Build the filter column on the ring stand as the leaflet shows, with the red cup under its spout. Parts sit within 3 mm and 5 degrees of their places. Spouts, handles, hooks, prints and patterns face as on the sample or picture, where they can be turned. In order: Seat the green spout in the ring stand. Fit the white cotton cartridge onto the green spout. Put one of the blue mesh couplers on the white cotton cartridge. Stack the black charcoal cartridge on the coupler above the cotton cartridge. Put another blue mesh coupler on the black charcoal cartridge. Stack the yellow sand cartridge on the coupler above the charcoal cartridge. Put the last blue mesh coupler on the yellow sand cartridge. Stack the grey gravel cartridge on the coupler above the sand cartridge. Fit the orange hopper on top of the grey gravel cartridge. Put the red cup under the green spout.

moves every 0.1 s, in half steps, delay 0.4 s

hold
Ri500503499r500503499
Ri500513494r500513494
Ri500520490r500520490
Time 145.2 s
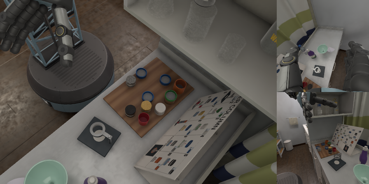C561 R447610339476550417411522539152t500408676i530590678m500590678r470590678e426503478

Ri500528482r500528482
Ri500522485r500522485
Ri500515489r500515489
Ri500507494r500507494
hold
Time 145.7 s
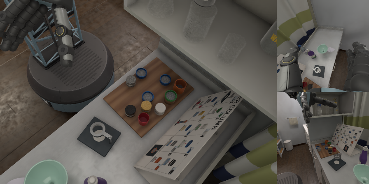C561 R447610339476550417411522539152t500408676i530605671m500590678r470605671e426503478

Ri500501499r500501499
R500502500t500504500m500497500
R502504501502498501500t500507500m500493500
R506514500504496506500t500510500m500490500
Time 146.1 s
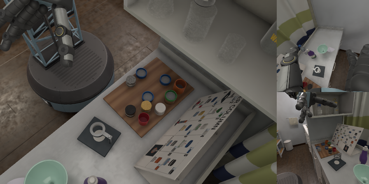C561 R447611339476550417411522539152t500407676i530623659m500590678r470623659e426503478

R508528501509492510500t500511500m500490500
R516548502516484516500t500510499m500490499
R520564503521480520500t500508499m500489499
R524574504522476521500t500506499m500489499
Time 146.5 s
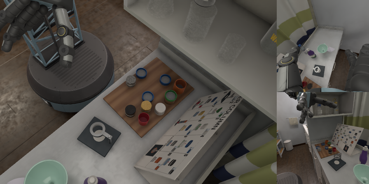C561 R447611339477550417410522538152t500411676i530622659m500587679r470622659e426503478

R528578505522474521500t500506500m500490500
R525580509522472521500t500507500m500490500
R526580509521470518500t500508500m500489500
R526580511518470515500t500508500m500488500
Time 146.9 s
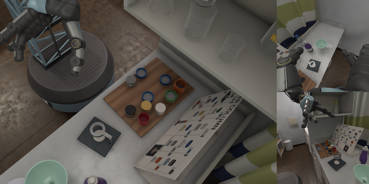C561 R451623340480558421404505528124t500424676i530623659m500571678r470623659e433504474

R523580512516470514500t500509500m500488500
R521574512515472512500t500509500m500488500
R519566513513474507500t500509500m500489500
R516560514509474503500t500509500m500495500
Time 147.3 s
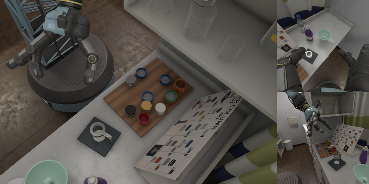C561 R456639341486566426401489509107t500430676i530623659m500560678r470623659e445508467

R514554514508476503500t500509500m500496500e485510452
R513550511506478500500t500509500e488512456
R514548514504478499500t500509500e488512456
R512548515503478497500t500501500m500497500e481514451
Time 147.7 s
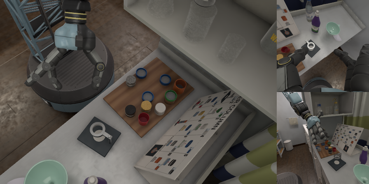C561 R462655344495573431403480486084t500439676i530623659m500546678r470623659e451512458

R512550515503476497500t500508499i500499500m500485498r500499500e478516448
R514550515504476495500t500502500i500502498m500500501r500502498e481518447
R513550517503474492500t500505500m500503501e482522443
R512554521501472490500e484528437
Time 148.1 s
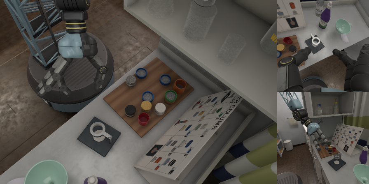C561 R465668347506576435408479467070t500450676i530623659m500543678r470623659e449515448

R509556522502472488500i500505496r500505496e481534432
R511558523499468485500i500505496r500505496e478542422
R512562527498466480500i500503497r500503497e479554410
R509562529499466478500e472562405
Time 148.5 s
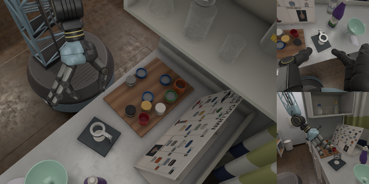C561 R468678350518576438414482452063t500453676i530621661m500539678r470621661e446519436

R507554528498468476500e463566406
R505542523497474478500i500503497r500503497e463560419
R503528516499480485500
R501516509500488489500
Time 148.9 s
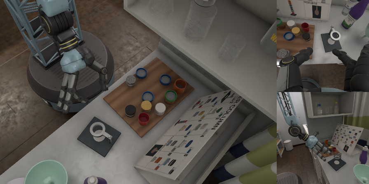C561 R471693356543573446428492431064t500455676i530624658m500542678r470624658e443528420

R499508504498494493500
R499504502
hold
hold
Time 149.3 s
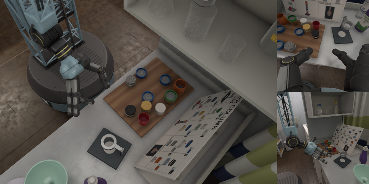C561 R473701361560566455440499420064t500455676i530622659m500542678r470622659e436540404

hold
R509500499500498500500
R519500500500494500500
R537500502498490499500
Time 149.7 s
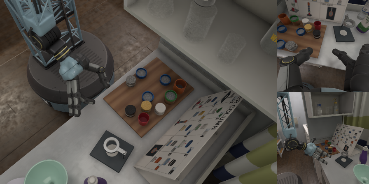C561 R473702362562564455442500419064t500455676i530622659m500542678r470622659e435543401

R554500502499486497500
R575502503499482497500
R587502505497478497500
R595502506497474497500
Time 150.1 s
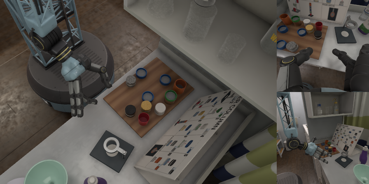C561 R475702362563564456443500418064t500455676i530622659m500542678r470622659e435543401

R597502507497474497500
R596502504497474497500e537518498
R600500505498474495500
R598502505498474495500
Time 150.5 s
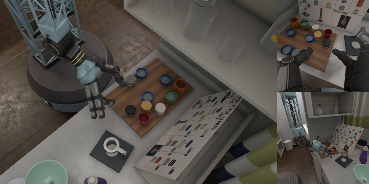C561 R491702363570562464455499411064t500455676i530622659m500542678r470622659e440545401

R596502504497476497500
R592502503497478497500
R585502504497478497500
R567500502497482497500
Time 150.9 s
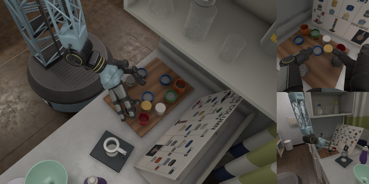C561 R516703364578559480476498403064t500455676i530622659m500542678r470622659e448548400

R550500503497488497500
R531500502499492497500
R516500502
R504500499500498500500
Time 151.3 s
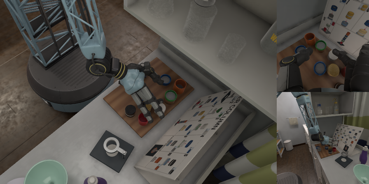C561 R535703365582557492493497400064t500455676i530622659m500542678r470622659e454554398

hold
hold
hold
Re516498508
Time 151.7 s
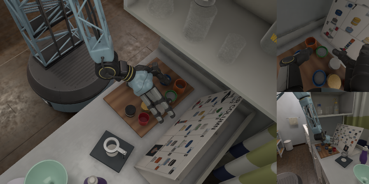C561 R541703366583556496498496400064t500455676i530622659m500542678r470622659e457556398

Re536498519
R501500503e546498527
Re550500528
Re548502527
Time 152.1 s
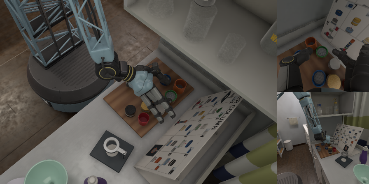C561 R541703366583556497499496400064t500455676i530622659m500542678r470622659e457556398

Re549502530
Re549506530
Re549506530
Re547508529
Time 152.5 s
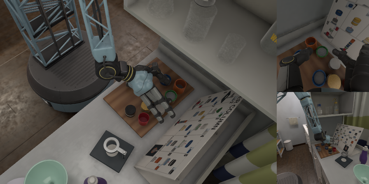C561 R541703366583556497499496400064t500455676i530622659m500542678r470622659e466556402

R500502500e547510529
Re548512532
R502500501
hold
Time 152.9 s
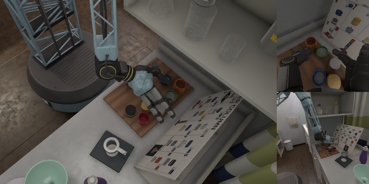C561 R541703366583556497499496400064t500455676i530622659m500542678r470622659e476557409

hold
hold
hold
hold
hold
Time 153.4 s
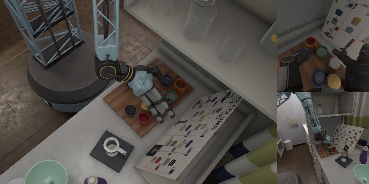C561 R541703366583556496499496400064t500455676i530622659m500542678r470622659e480558411

R498502499
R497504501502500501500e489500490
R497506503e479500482
R497508501502500501500e473500480
R499508504e470502477
R499508502502500501500e463500472
R497504501504500501500e459500471
Re457500472
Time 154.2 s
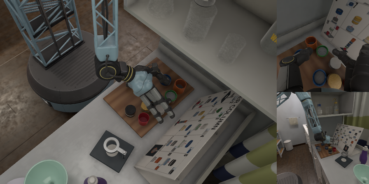C561 R541704366583556497499496400064t500455676i530622659m500542678r470622659e478557409

Re454500473
R502498501501498498500e454502473
R503496499e454502475
R503492497e457500478
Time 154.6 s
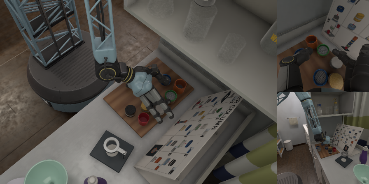C561 R541706366582557498498498400064t500455676i530622659m500542678r470622659e470558404

R501490496e462498482
R501492498e467500484
R501494498e474502489
R501494498498498499500e482502491
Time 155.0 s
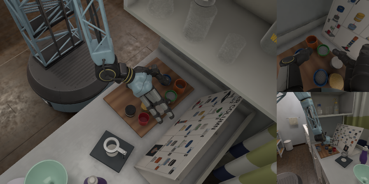C561 R541706366583556499499499400064t500455676i530622659m500542678r470622659e460558398

hold
hold
Ri500502498m500499500r500502498
R504504499t500501500m500498500
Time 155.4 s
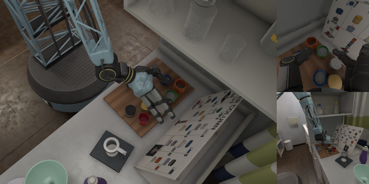C561 R541704366583556499499499400064t500455676i530622659m500542678r470622659e453557395

R511508500t500505500i500501499m500493499r500501499
R520520498503500499500t500501500i500503497m500499500r500503497
R522530499t500503499i500503497m500496499r500503497
R517536500t500501500i500505496m500502500r500505496
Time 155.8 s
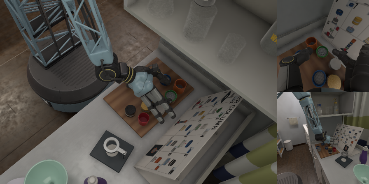C561 R541703366583556499500498400064t500455676i530622659m500542678r470622659e452557394

R508532501
R502524501i500504497r500504497
R500514500i500501499r500501499
hold
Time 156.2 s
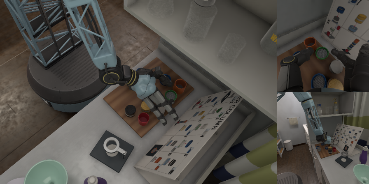C561 R544707365583556500500499400058t500457676i530621660m500538678r470621660e454562392

R499500502500502500500t500499500
R500500500
Ri500502498r500502498
R500500500t500502500i500502498m500498500r500502498
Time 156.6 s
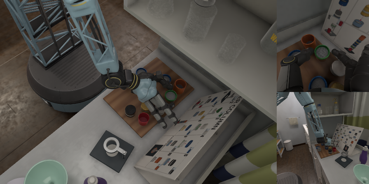C561 R546713365583556500500499400058t500458676i530626656m500540678r470626656e456567390

R499496502t500505500m500495500
R499494502
Rt500505500m500495500
Rt500505500m500495500
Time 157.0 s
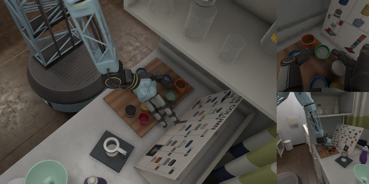C561 R546713365583556499499499400059t500458676i530623659m500540678r470623659e456567390

Rt500505500m500495500
Rt500501500m500499500
Rt500505499i500501499m500491498r500501499
R500498500t500510497i500497503m500483495r500497503
R500490500t500514496i500493506m500478493r500493506
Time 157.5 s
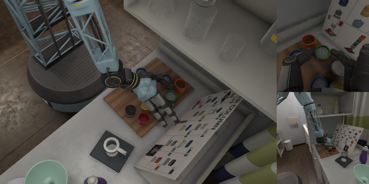C561 R546713366583556499499499400048t500463676i530622659m500534678r470622659e456566390

R498476499i500491507m500480494r500491507
R496454499t500514496i500491507m500479494r500491507
R494436498500502500500i500493505r500493505
R480436491500508500500i500495504r500495504
R463444479500516500500
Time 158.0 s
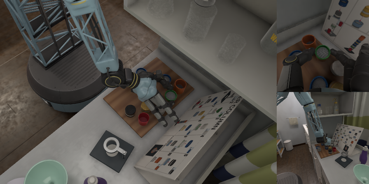C561 R546712366583556499499499400045t500464676i530620661m500532678r470620661e456565391

R442462467500524500500
R427480460500530500500
R418492456500534500500e481476512
R415496453500538500500
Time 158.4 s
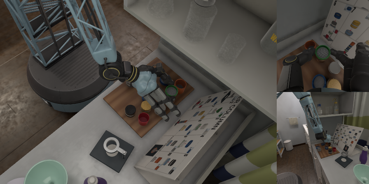C561 R544700365583556497497499400044t500465675i530610669m500532678r470610669e452555396

R415494451500538500500
R413496451499538502500
R415496451499538502500
R415496453498538499500
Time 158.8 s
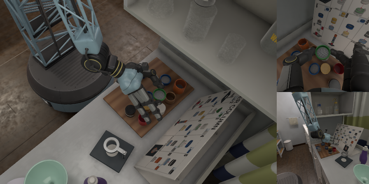C561 R528694356580556479475499403044t500465675i530606671m500532678r470606671e446548400

R415496451500538500500e497492508
R415496451499538502500e500492511
R419496453499536502500e501492509
R423496454499534502500
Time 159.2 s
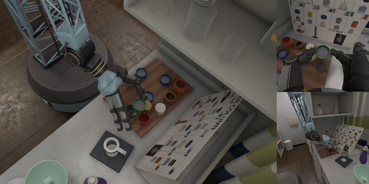C561 R509693345571556457449499414044t500465675i530606671m500532678r470606672e442544402

R437496463500530500500
R452498473500522500500
R471498481499514502500
R484500490499508502500
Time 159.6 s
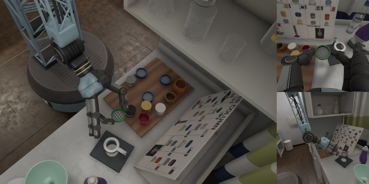C561 R490692334556556439427499432044t500465675i530606672m500532678r470606672e441542403

R495500496
hold
R500500500
hold
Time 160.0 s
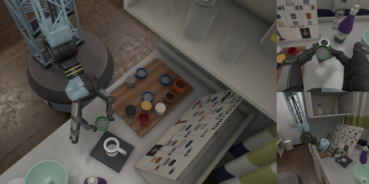C561 R479692327546556431417499444044t500465675i530606672m500532678r470606672e440541403

R502500501
R505500491
R513500481
R523500464
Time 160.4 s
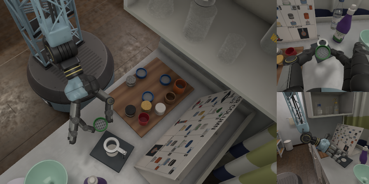C561 R478692326544556430416499446044t500465675i530606672m500532678r470606672e440541403

R533498448
R534504446
R529510453
R521520469
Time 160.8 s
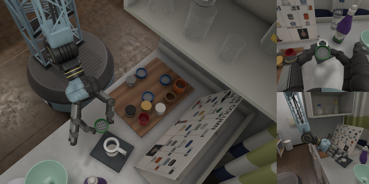C561 R480692325544556430416499446044t500465675i530606672m500532678r470606672e441542403

R512524485
R503522497e517520489
R501516498e515514493
Re506508496
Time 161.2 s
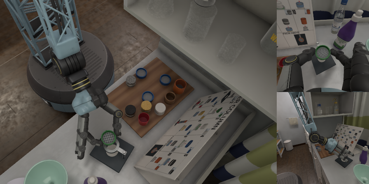C561 R486692315544556430416499446044t500465675i530606672m500532678r470606672e443546400

hold
hold
hold
hold
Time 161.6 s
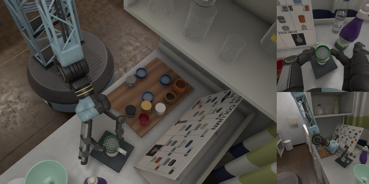C561 R488697312544556430416499446044t500465675i530606672m500532678r470606672e446550397

R499504502
R501506503
R500508500
R500508500
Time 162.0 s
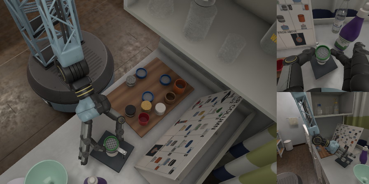C561 R488698311544556430416499446044t500465675i530606672m500532678r470606672e446551397

R500510500
R500510500
R500510500
R500510500
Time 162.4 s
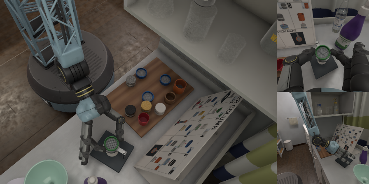C561 R488699312544556430416499446044t500465675i530606672m500532678r470606672e446551397

R499508502
hold
hold
R500504500t500507499i500501499m500489498r500501499
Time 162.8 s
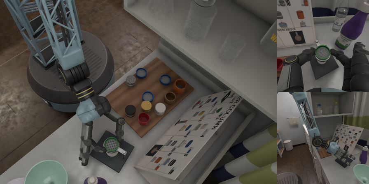C561 R488701312544556430416499446044t500465675i530606672m500532678r470606672e446553395

R500502500t500501500i500501500m500499500r500501500
R500500500t500499500m500501500
R500500500i500502499r500502499
Rt500499500m500500499
R500498500t500499500i500499501m500501500r500499501
